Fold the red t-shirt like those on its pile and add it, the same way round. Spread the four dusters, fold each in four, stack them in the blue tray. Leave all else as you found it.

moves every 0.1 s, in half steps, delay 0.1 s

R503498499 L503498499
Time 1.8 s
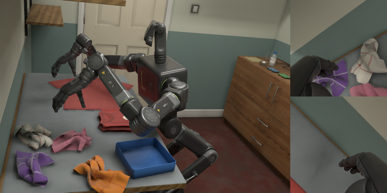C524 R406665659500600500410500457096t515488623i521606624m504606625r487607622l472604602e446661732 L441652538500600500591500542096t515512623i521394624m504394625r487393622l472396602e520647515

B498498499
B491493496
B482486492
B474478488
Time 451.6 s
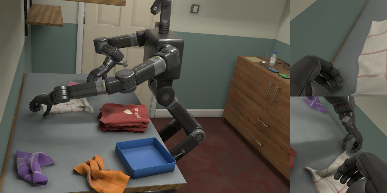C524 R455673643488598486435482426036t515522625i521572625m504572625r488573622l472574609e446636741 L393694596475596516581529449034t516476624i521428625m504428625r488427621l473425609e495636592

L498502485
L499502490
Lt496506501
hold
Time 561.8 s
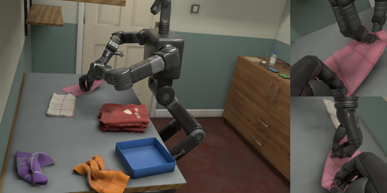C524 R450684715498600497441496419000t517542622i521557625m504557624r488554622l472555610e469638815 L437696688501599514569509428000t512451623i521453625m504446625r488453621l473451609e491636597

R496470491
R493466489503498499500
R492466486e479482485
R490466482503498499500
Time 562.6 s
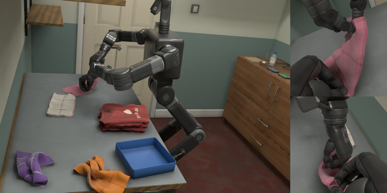C524 R446672709500600499442499418000t517542622i521557625m504557624r488554622l472555610e460633807 L437696688502599514569509428000t512451623i521453625m504445625r488453621l473451609e491636597

R476478465503498499500
R476482465
R477484468
R479488469503500499500
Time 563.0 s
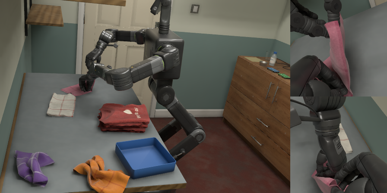C524 R440668703501600500443501418000t517542622i521557625m504557624r488554622l472555610e454632800 L437696688502599514569509428000t512451623i521453625m504445625r488453621l473451609e491636597

R481490470
R480492472503500499500
R482494475
R485496477501500498500
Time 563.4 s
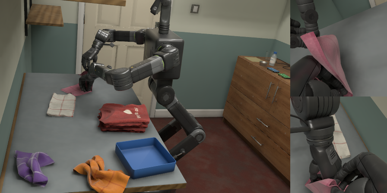C524 R436666697502600502443503418000t517542622i521557625m504557624r488554622l472555610e451631793 L437696688502599514569509428000t512451623i521453625m504445625r488453621l473451609e491636597

hold
R499498495
hold
hold
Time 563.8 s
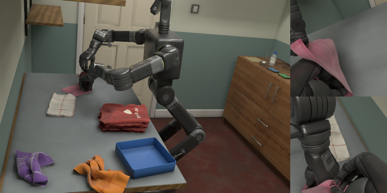C524 R434666694502600503443504418000t517542622i521557625m504557624r488554622l472555610e450631791 L437695688502599514569509428000t512451623i521453625m504445625r488453621l473451609e491636597

hold
hold
hold
hold
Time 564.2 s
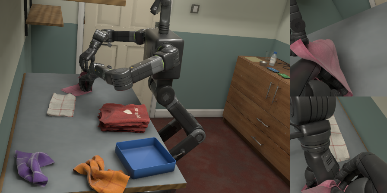C524 R434666694502600503443503418000t517542622i521557625m504557624r488554622l472555610e450631791 L437695688501599514569509428000t512451623i521453625m504445625r488453621l473451609e491636597

hold
hold
hold
hold
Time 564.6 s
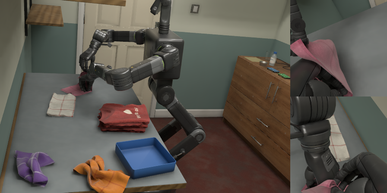C524 R434666694502600502443503418000t517542622i521557625m504557624r488554622l472555610e450631791 L437696688501599514569509428000t512451623i521453625m504445625r488453621l473451609e491636597

hold
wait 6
L503490495
R500498500 L506482485
R500500500 L518474466
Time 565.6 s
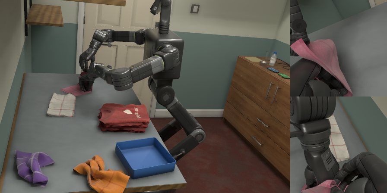C524 R434666694502600502443503418000t517542622i521557625m504557624r488554622l472555610e450631791 L437695688502599514569509428000t512451623i521453625m504445626r488453621l473451609e491636596

L530470450
R501500498 L534468443499502502500
R501500498 L528470445498504503500
L523472446496506502500
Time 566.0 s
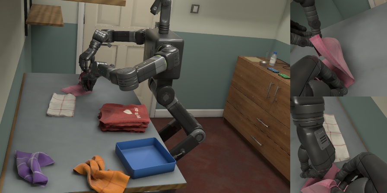C524 R434667694502600503443503418000t517542622i521557625m504557624r488554622l472555610e450632791 L443689676500599513568509427000t512451623i521453625m504445626r488453621l473451609e500631587

R498500499 L519472448497508501500
R495500492503500499500 L516476449499508502500t505493497i499501499m500501498r499494501l498494501e538472471
R492500486 L512478449498508503500t503513501i502486502m500491500r499483502l497482501
R490500482503498499500 L503480448498508503500t503521501i502476502m500481501r499478502l499478500
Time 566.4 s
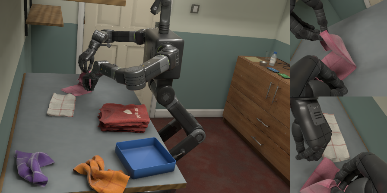C524 R433667693503600504444505418000t517542622i521557625m504557624r488554622l472555610e449631789 L446684666499599512564509424000t511452622i521450625m504443625r487446622l471445610e508626580

R488502481504498498500 L497482447498508503500t503527502i501480502m500485501r500485500l501481499
R485504477505498499500 L487482443498508503500i499486500m500490500r501492499l503492499
R485506477505498499500 L481482442498508503500m500498499r501495499l501495499
R484508476506498497500 L476482442498508503500
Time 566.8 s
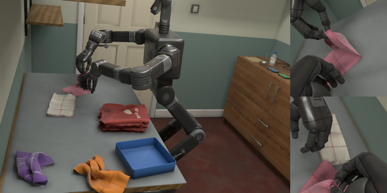C524 R430668689504600507445508417000t517542622i521557625m504557624r488554622l472555610e447631785 L444681656497599511560510421034t514477624i522429626m504427626r487431622l472427610e513624577

R484508476 L474484443498508503500t501501500i499499499l500498500
R483508478504500498500 L472488442498508503500
R483510478504500498500 L472490442498508503500
R484512479504500498500 L474494445498508503500
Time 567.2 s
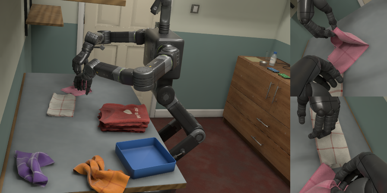C524 R426670684506599510445512417000t517542622i521557625m504557624r488554622l472555610e446631778 L438678643496599510555510417036t515479624i521428625m504428625r487428622l472425609e516624576

R486514480504500498500 L476496446499508502500
R488514481504500498500 L476500446501508503500
R489514484 L478500447502510501500
R491514488503500499500 L478504447502510501500e490508506
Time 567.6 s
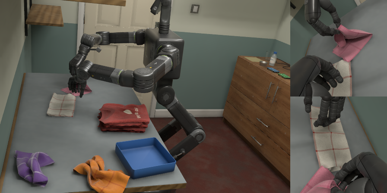C524 R423673680509599513446516417000t517542622i521557625m504557624r488554622l472555610e444632772 L432678632494599510550512414036t515479624i521427625m504428625r487428622l472425609e516626576

R492512490503500499500e497496482 L475506448502510501500e484504507
R496506495 L475508448502508501500
L473510447503508502500
L475514448503508502500
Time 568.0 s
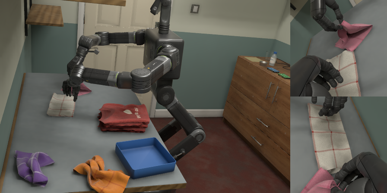C524 R421676678509598515446517418000t517542622i521557625m504557624r488554622l472555610e444632768 L426680619494599513543514411036t515479624i521427625m504428625r487428622l472425609e512628578

L474516450502510501500
L472518449501510503500
L471520450501508503500
L472522449502508501500
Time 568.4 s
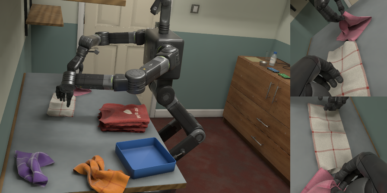C524 R421676678509599515446517418000t517542622i521557625m504557624r488554622l472555610e444632768 L420684609494599515537517409036t515479624i521427625m504428625r487428622l472425609e505632583

L474522454502508501500
L482514471
hold
hold
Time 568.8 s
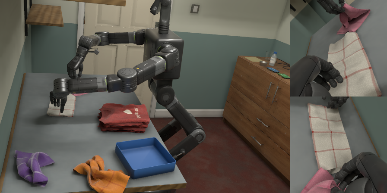C524 R421676678509599515446517418000t517542622i521557625m504557624r488554622l472555610e444632768 L416688602494598517533518408036t515479624i521427625m504428625r487428622l472425609e497633590

hold
hold
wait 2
R500498504 L501498505
R501498505
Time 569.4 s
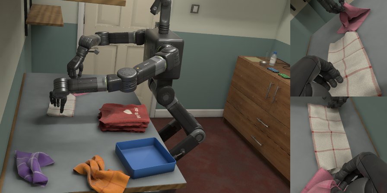C524 R421676678509599515446517418000t517542622i521557625m504557624r488554622l472555610e444632768 L416688602494598517534518408036t515479624i521427625m504428625r487428622l472425609e497633589

L501496505
L502496504
L502496504500502500500
hold
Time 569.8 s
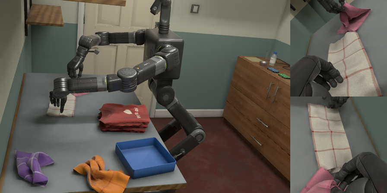C524 R421676678509599515446517418000t517542622i521557625m504557624r488554622l472555610e444632769 L416688603494598517534518407036t515479624i521427625m504428625r487428622l472425609e497633589

hold
hold
R503494506502502504500
R503490511507506509500
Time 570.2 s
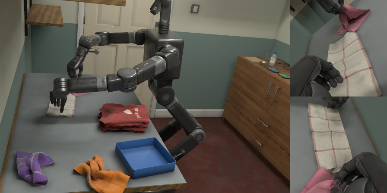C524 R421676678509599515446517418000t517542622i521557625m504557624r488554622l472555610e444632769 L416688603494598517533518407036t515479624i521427625m504428625r487428622l472425609e497633590

R502486515509508512500
R501486517511508513500
R499490521511508516500
R497492521513508517500
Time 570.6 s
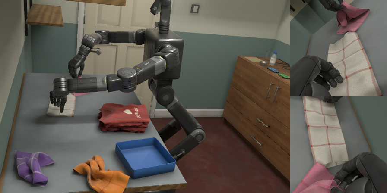C524 R421673682500598522439518423000t517542622i521557625m504557624r488554622l472555610e443629769 L416688603494598517533518407036t515479624i521427625m504428625r487428622l472425609e497633590

R495496520514508515500
R493496519514508515500
R492498518514508515500
R492498518512508514500
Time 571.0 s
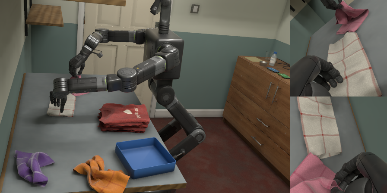C524 R419673686491594532433518428000t516542622i521557625m504557624r488554622l472555610e443626767 L416688603494598517533518407036t515479624i521427625m504428625r487428622l472425609e497633590

R491498515511508513500
R492496514510506511500
hold
R500498504
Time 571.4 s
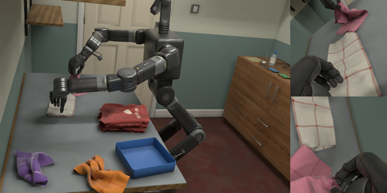C524 R417673689486591538429518432000t516542622i521557625m504557624r488554622l472555610e442625766 L416688603494598517533518407036t515479624i521427625m504428625r487428622l472425609e497633590

hold
hold
hold
hold
R510494506496498500500 L502490515498496499500t500495500i500505500m500505500r500506500l500504500
